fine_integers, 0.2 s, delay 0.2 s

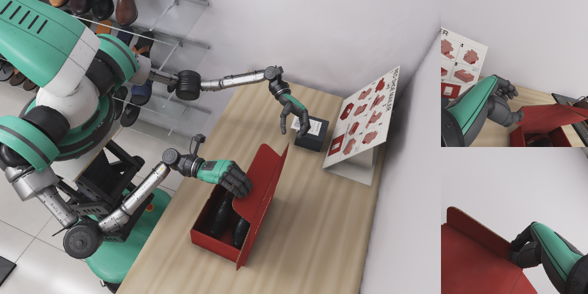R 638 -16 1112, 85 -1 -52, 52 0 85, 0, tips 15 38 124, 21 51 126, 4 52 125, -13 52 122, -27 55 109. L 687 278 1050, 15 -89 -42, -99 -17 0, 35, tips 15 -22 124, 21 -72 126, 4 -72 126, -12 -73 122, -27 -75 109. Base. Camera 774 -507 1952, -25 55 -80, 91 42 1
63830,-1650,111221,16023,15927,8931,0,1519,3825,12357,2113,5110,12589,371,5154,12490,-1312,5188,12169,-2728,5537,10920,68691,27758,104983,16694,-14110,10644,3499,1480,-2199,12445,2114,-7165,12573,427,-7232,12556,-1242,-7260,12167,-2750,-7463,10926,0,0,0

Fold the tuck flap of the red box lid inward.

63500,-1397,105296,12911,12962,11561,0,1719,5125,11857,1978,4391,12103,471,4554,12190,-1265,4911,12118,-2746,5431,10851,68853,27779,104903,16707,-14075,10598,3516,1451,-2156,12465,2119,-7215,12585,428,-7255,12569,-1244,-7253,12170,-2752,-7445,10926,14,5,-1
